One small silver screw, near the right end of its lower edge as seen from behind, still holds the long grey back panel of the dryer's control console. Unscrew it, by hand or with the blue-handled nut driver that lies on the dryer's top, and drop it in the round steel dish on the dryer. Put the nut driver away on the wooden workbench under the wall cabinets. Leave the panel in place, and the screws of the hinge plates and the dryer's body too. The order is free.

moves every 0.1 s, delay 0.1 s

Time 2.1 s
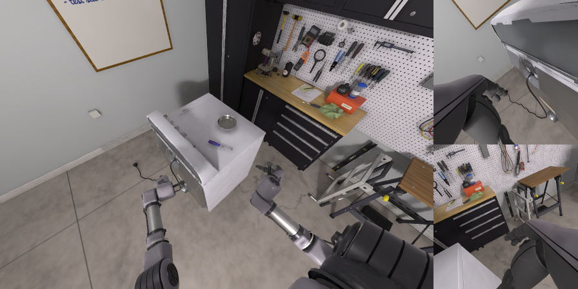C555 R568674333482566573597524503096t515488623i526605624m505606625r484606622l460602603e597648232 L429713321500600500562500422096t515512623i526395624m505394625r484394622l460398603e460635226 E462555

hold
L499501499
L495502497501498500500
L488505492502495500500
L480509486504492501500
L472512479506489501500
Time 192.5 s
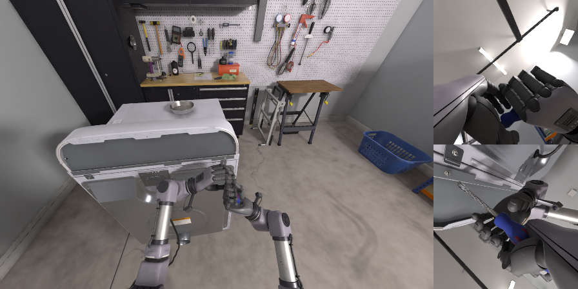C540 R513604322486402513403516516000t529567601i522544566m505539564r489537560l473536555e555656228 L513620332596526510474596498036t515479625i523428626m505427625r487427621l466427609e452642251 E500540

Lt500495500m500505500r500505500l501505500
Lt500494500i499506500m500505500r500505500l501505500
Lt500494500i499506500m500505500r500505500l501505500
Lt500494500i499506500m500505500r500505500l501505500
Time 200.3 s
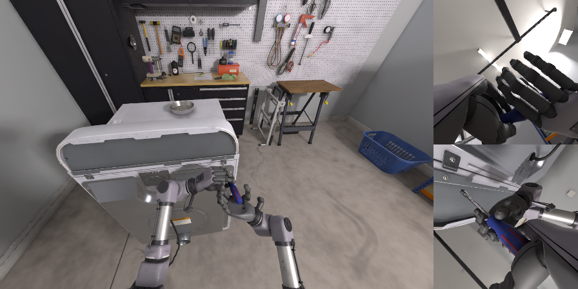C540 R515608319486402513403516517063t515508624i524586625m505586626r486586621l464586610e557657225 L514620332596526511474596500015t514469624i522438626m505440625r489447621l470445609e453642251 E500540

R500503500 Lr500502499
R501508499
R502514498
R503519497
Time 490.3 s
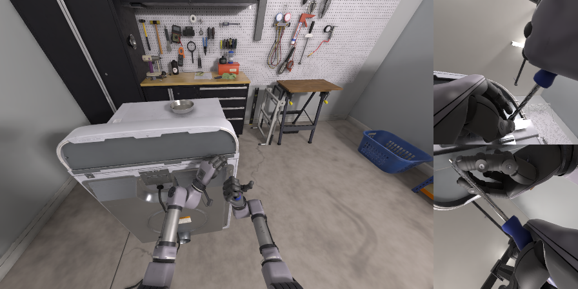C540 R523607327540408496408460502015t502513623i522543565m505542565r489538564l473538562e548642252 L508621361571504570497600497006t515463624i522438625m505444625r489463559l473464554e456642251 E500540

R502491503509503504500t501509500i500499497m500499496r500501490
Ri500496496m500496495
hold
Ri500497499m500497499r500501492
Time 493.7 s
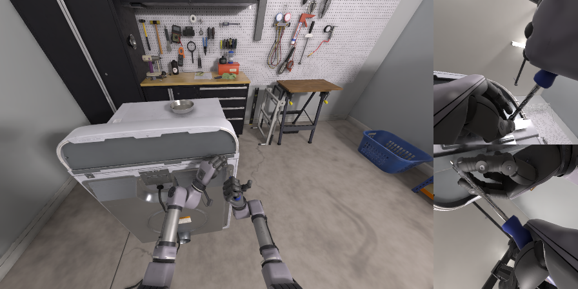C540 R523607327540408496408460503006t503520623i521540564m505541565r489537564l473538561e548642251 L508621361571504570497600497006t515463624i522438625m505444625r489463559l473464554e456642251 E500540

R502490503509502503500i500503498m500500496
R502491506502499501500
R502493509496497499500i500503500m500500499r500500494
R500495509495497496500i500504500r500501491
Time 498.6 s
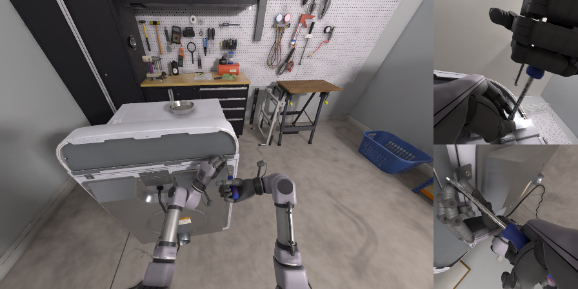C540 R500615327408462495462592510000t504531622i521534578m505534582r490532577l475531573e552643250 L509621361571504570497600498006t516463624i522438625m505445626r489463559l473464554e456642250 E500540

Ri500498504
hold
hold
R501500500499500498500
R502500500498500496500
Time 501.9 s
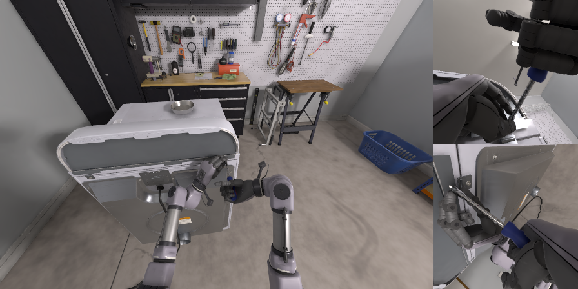C540 R500617328404472504473595517000t504531622i521540568m505539566r489534561l474533557e547644248 L509621361571504570497600497007t516464625i522438625m505445626r489463559l473464554e456642250 E500540

Ri500501492
Ri500500491r500504498
Rm500503495
hold
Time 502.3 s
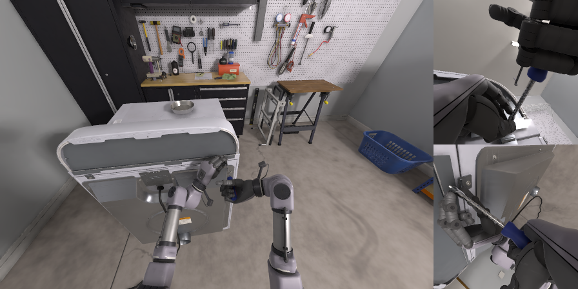C540 R500617328404472504473595517013t499512623i521540568m505539566r489534561l474533558e547644248 L508621361571504570497600497007t516464625i522438625m505445626r489463559l473464554e456642250 E500540

Rm500503494
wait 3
R505495502500499505500
R505491501497494515500
R508486501495492531500 Lm500499500
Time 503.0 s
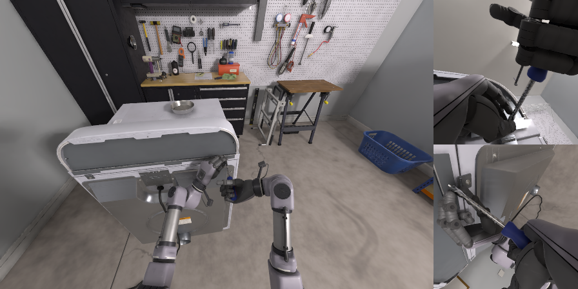C540 R500616328405469502470594515014t499510622i521539567m505538566r489534562l474533558e549644249 L508621361571504570497600497007t516464625i522438625m505445626r489463559l473464554e456642250 E500540

R511482501493492546500 Lm500498499
R516482502493495554500 Lm500497499
R521484503494498557500i500505500m500502497r500503496l499502495
R523489504494499558500i501507502m500504496r500503495l500502494 Lm500500499
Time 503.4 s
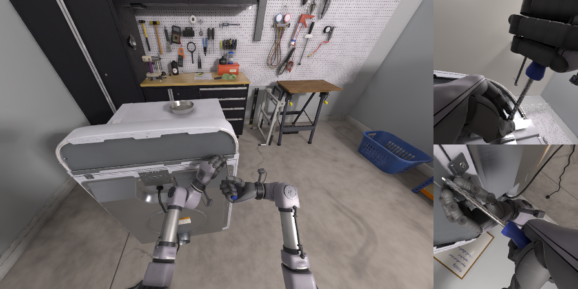C540 R505608328436423499423564500013t499510622i521538563m505538566r489535562l474534559e559646246 L508621361571504570497600497007t515463624i522438625m505443625r489463559l473464554e456642250 E500540

R524492505494500559500i501507502r500502494l500501493 Lm500502500
R525498506494500558500r500502492l500501492 Lm500502501
R524502505497501555500i500502495m500502493r500502492l500501492
R516500499510506538500i500499491m500500490
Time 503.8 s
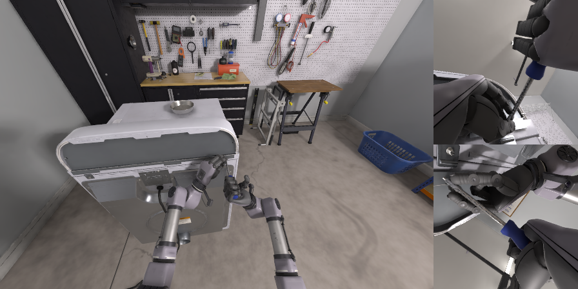C540 R518605330510401510401490497018t499510622i522544570m505541568r489535560l474533556e553648244 L509621361571504570497600497007t515463624i522438625m505444625r489463559l473464554e456642250 E500540

R508494494523512518500 Lm500502500
R506493495520512507500 Lm500501500
R507492499513509504500m500502499r500504498l499505501
Rm500504498l499506503 Lm500499500
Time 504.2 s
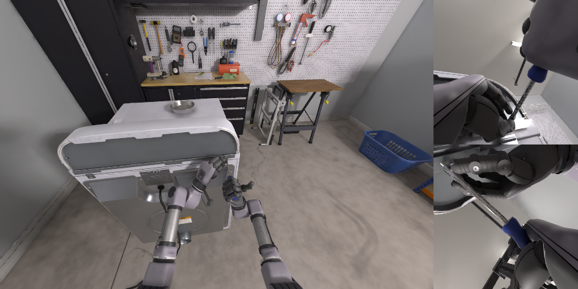C540 R522607327542409498409458498015t499510622i522542566m505539565r489533562l474531555e547641252 L508621361571504570497600497005t516462624i522438625m505445625r489463559l473464554e456642250 E500540

Rr500504497l499506502
Rm500503495r500503494l499505501
Rt500498499i500500496m500502493r500502493l499503498
Rt503514500i500501494m500501491r500501490l499502496
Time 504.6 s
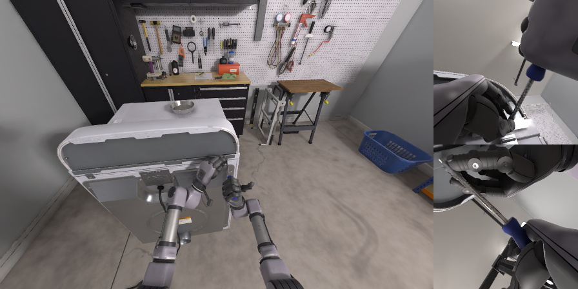C540 R522607327544410496410456497016t499510622i522542566m505540568r489535565l474533561e547640253 L508621361571504570497600497005t516462624i522438625m505444625r489463559l473464554e456642250 E500540

Rt507531500i500501493m500501490
Rt509536497i500501492m500501490r500501490
Rt510537491m500501490r500501490
Rt512537482r500501490
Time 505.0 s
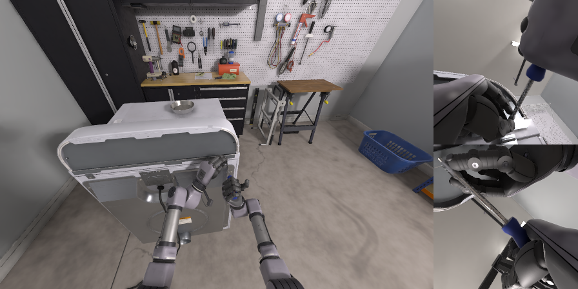C540 R522607327544410496410456496000t505536622i521540565m505538566r489534563l474532560e547640253 L508621361571504570497600497005t515462624i522438625m505444626r489463559l473464554e456642250 E500540

Rt512533479i500502494m500502492r500503495
Rt510529479i500503495m500502493r500505500
Rt509526479i500503496m500502493r499507503
Rt508524479r499507503
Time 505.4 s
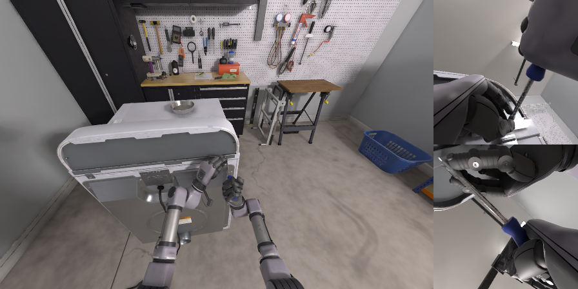C540 R522607327544410496410456497000t513558613i521540565m505538566r489532557l474533561e547640254 L508621361571504570497600497005t515462624i522438625m505444626r489463559l473464554e456642250 E500540

Rt508523480i500503496m500501491r499507503
hold
hold
R497490501509508479500
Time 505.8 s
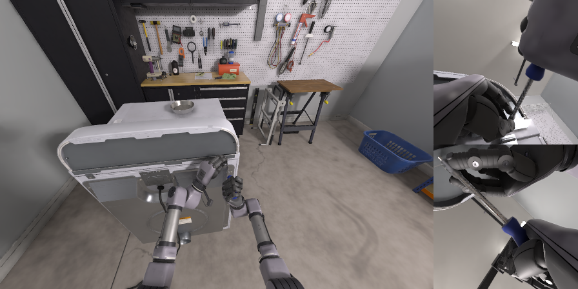C540 R522607327544410495410456497000t516562609i522541566m505539566r489533560l474533562e547640254 L508621361571504570497600497005t515462624i522438625m505444626r489463559l473464554e456642250 E500540

R488489500512508459500
R485492499514507450500
R483494499515506450500
R481499500515505448500
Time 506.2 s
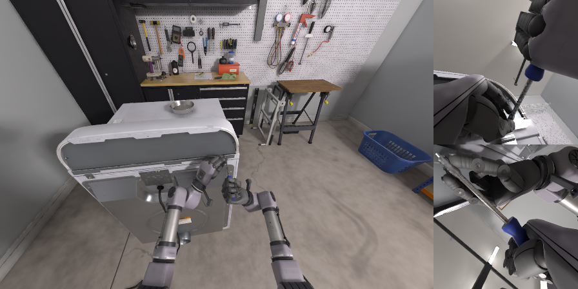C540 R513605325494401486400507494000t516562609i521540565m505538566r489533561l474534562e554642252 L508621361571504570497600497006t515462624i522438625m505444626r489463559l473464554e456642250 E500540

R482504501514506448500 Lm500501499
R484509502515506446500t506522480i500503496m500505498r500503495 Lm500502499
R487512502516505445500t508526478i500503497r500503495 Lm500503499
R490513503516504446500i500503496m500504497r500503494 Lm500503499
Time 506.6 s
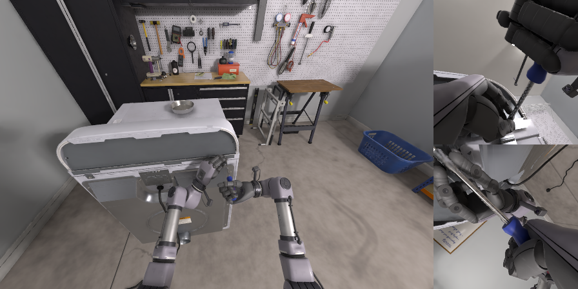C540 R503611323433431475429570498000t517563607i522541565m505539566r489533562l474533559e558641253 L508621361571504570497600497006t515463624i522438625m505444625r489463559l473464554e456642250 E500540

R491513504515502450500t507524480i500502495m500503495 Lm500503499
R494505504513501467500t507524478i500501493m500502493r500504496
R497497504510500485500i500501492m500501491r500504497 Lm500502500
hold
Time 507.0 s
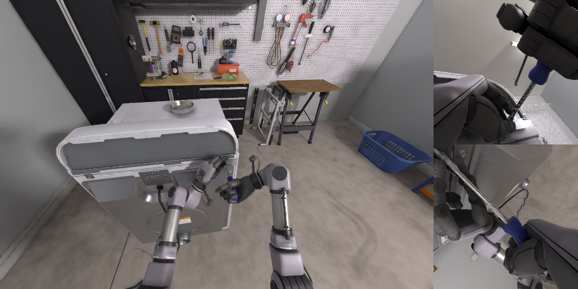C540 R499619323406478473476597506000t517564608i522542565m505539566r489533561l474532559e550636258 L509621361571503570498600498008t516464625i522438625m505444625r489463559l473464554e456642250 E500540

hold
Rt501511494i500500498m500501497r500504498l499503496
Rt488473512i500500496m500502494r500505499
Rt488471510i500500495m500502493l499502495
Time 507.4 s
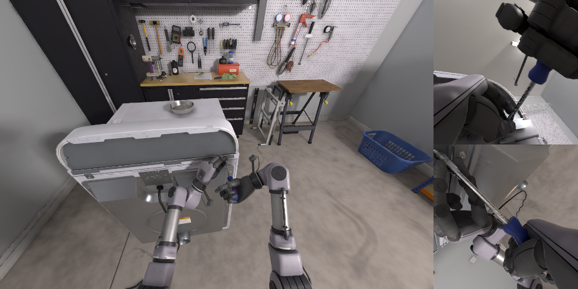C540 R499619323406479474477597506000t516561611i522542566m505539566r489533562l474532558e549636258 L509621361571504570498600497008t516464625i522438625m505444626r489463559l473464554e456642250 E500540

Rt487466509i500501493m500502492
Rt490465503i500501492m500502491
Rt493471500m500502492l499503497
Rt496484499m500502493l499504498
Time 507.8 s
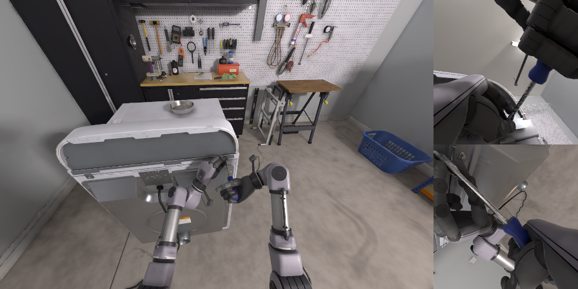C540 R499619323406479474477597506006t501518622i522540564m505538565r489533562l474531557e549636258 L509621361571504570498600497007t516464625i522438625m505444626r489463559l473464554e456642250 E500540

Rt499496499i500502494m500503494r500505499l499504499
Rt500501500i500503495m500503495l499504500
hold
hold
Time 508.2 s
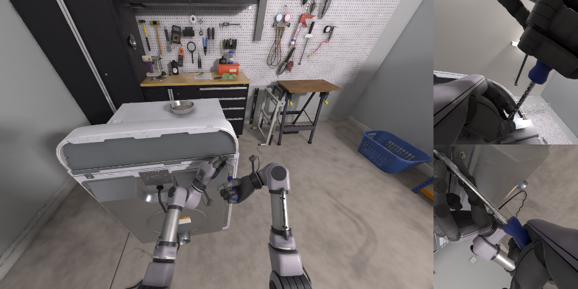C540 R499619323406479474477597506015t499510620i522541565m505538566r489533562l474532559e549636258 L509621361571504570498600497007t516464625i522438625m505444626r489463559l473464554e456642250 E500540

hold
R499490508505508504500
R501486511501517513500
R506481511496515530500
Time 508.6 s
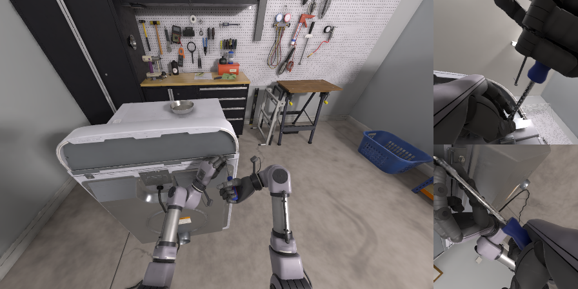C540 R499618325405474483472596506015t499510621i522541566m505538566r489534562l474533558e549638256 L509621361571504570497600497007t516464625i522438625m505444626r489463559l473464554e456642250 E500540

R513476509492508547500i500501497m500503497r500504496l499503496
R521477508492503555500i500501495m500504497l499502495 Lm500500499
R526482507493502557500i500501493m500504496r500503495l499502495 Lm500499499
R528488507493502559500i500500491m500503494
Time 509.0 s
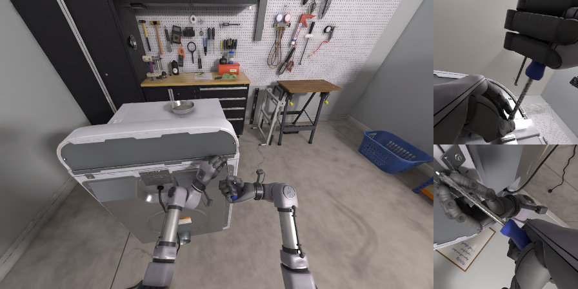C540 R505607327442419499419558498017t499510621i522543567m505541567r489535562l474533557e558646247 L508621361571504570497600497006t515462624i522438625m505445625r489463559l473464554e456642250 E500540

R528493508494502558500i500500491m500501492r500503494
R528498508494502559500i500500491m500501490l499502496
R526502506496502557500
R518501500510507539500 Lm500501501
